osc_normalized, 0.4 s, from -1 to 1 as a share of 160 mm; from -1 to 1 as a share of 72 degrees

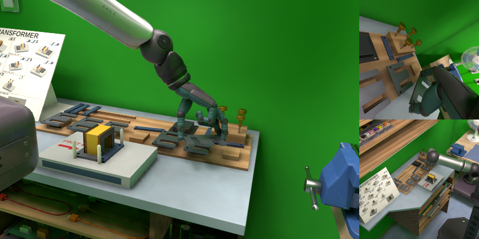R 556 -180 74, -21 -9 -97, 51 -86 -3, 91, tips 13 4 125, 21 112 122, 3 110 125, -10 40 66, -21 39 59. Base. Camera -103 -341 361, 89 29 -34, 33 -94 6

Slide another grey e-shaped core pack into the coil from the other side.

[-0.173, 0.202, 0.002, -0.002, 0.000, -0.470, -0.59, 0.000, 0.000, 0.000, 0.000, 0.000, 0.000, 0.000, 0.000, 0.000, 0.000, 0.000, 0.000, 0.000, 0.000, 0.000, 0.000, 0.000, 0.000]
